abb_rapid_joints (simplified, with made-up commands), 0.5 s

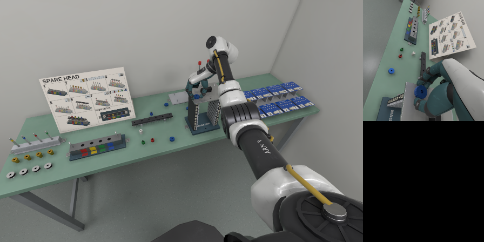R joints 60 29 51 53 -103 -68, 587 -398 244, 0 0 -100, 48 88 0, 24, tips 15 25 124, 24 63 126, 6 65 126, -10 40 66, -22 39 59. Torso joints 413. Base. Head -28 45. Camera 69 -42 713, 62 -33 -71, -47 -88 0
MoveAbsJ [60.4,28.6,51.2,52.5,-103.1,-68.0], v10, fine, tool0;
g_MoveTo 23.8;
Set_thumb [14.7,25.0,123.9];
Set_index [24.0,63.1,126.2];
Set_middle [6.5,64.5,125.8];
Set_ring [-10.3,40.5,66.2];
Set_little [-21.6,39.3,59.4];
Set_torso [412.6];
Set_base [0.0,0.0,0.0];
Set_head [-27.9,45.1];

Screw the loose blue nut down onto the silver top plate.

MoveAbsJ [40.5,29.0,84.1,36.9,-89.1,-13.8], v300, fine, tool0;
g_MoveTo 5.5;
Set_thumb [16.0,39.2,120.9];
Set_index [22.3,54.5,123.0];
Set_middle [5.6,55.2,122.3];
Set_ring [-10.2,40.4,61.6];
Set_little [-20.4,39.3,56.1];
